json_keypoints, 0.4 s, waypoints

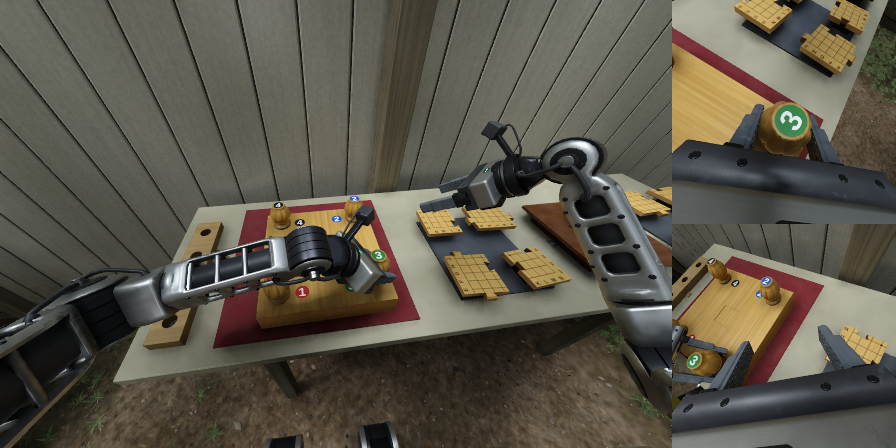R 493 -269 976, 55 50 -67, 67 -74 0, 85. L 397 -133 874, 29 -67 -68, -92 -39 0, 52. Base. Camera 122 -9 1267, 73 -8 -68, -11 -99 0
{"right": {"points": [427.1, -329.0, 1056.4, 458.3, -229.9, 976.6, 528.4, -308.1, 976.1]}, "left": {"points": [362.1, -52.0, 955.1, 363.8, -147.0, 873.5, 429.9, -118.9, 873.8]}, "base": [0.0, 0.0, 0.000]}

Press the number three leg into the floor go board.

{"right": {"points": [426.8, -329.2, 1056.5, 458.1, -230.0, 976.7, 528.2, -308.2, 976.2]}, "left": {"points": [362.3, -51.7, 949.5, 368.6, -144.9, 868.0, 425.7, -120.6, 868.3]}, "base": [-0.1, 0.0, 0.000]}
